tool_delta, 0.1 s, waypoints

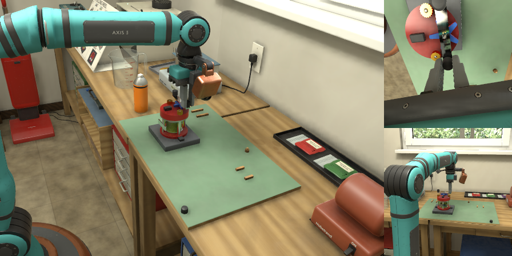R 13 465 913, 0 100 0, 82 0 57, 16. Camera 621, 3 52 85, 100 -6 0

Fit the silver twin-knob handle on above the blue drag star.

R500500500501500500510
